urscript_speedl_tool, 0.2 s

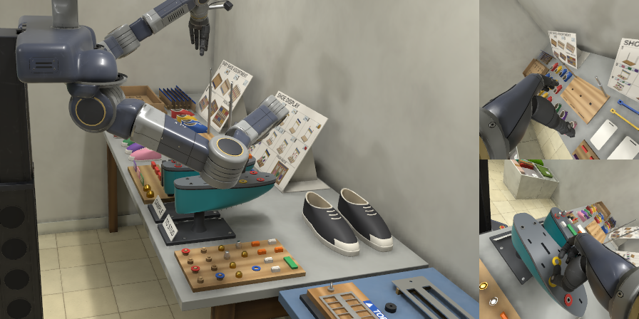R 9 577 1520, -3 100 2, -71 -4 71, 7, tips 18 30 107, 18 61 109, 7 43 68, -10 41 60, -21 40 54. L -115 325 2090, 0 100 0, -1 0 -100, 96, tips 15 12 123, 21 -106 124, 4 -106 125, -13 -107 122, -28 -104 102. Base. Camera 753, 2 33 94, 100 -6 0

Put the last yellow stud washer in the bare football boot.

speedl(in_tool([-0.149, 0.101, 0.009, 0.00, 0.00, 0.00]), a=5) # right
rq_move(244) # right
set_thumb([0.000, 0.000, 0.000]) # right
set_index([0.000, 0.000, 0.000]) # right
set_middle([0.000, 0.000, 0.000]) # right
set_ring([0.000, 0.000, 0.000]) # right
set_little([0.000, 0.000, 0.000]) # right
speedl(in_tool([0.000, -0.002, 0.001, 0.00, 0.00, 0.00]), a=5) # left
rq_move(0) # left
set_thumb([0.000, 0.000, 0.000]) # left
set_index([0.000, 0.000, 0.000]) # left
set_middle([0.000, 0.000, 0.000]) # left
set_ring([0.000, 0.000, 0.000]) # left
set_little([0.000, 0.000, 0.000]) # left
set_base([0.000, 0.000, 0.00])
